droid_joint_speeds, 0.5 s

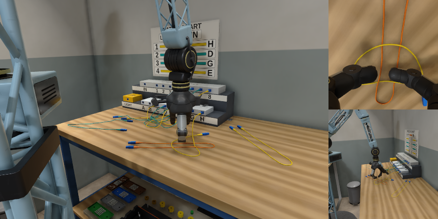R joints 68 42 5 125 -9 13 -42, 293 -463 41, 2 0 -100, 97 -25 2, 17, tips 0 -21 158, 30 125 157, 0 19 160, -30 124 158. Torso joints 596. Base. Camera -366 -271 347, 94 -19 -28, -21 -98 -4

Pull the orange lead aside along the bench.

[-0.04, 0.13, -0.03, -0.02, -0.01, -0.11, 0.02, 0.96, 0.000, 0.009, 0.000, 0.000, 0.000, 0.000, 0.000, -0.013, 0.000, 0.000, 0.000, 0.000, 0.000, 0.000, 0.000, 0.000]
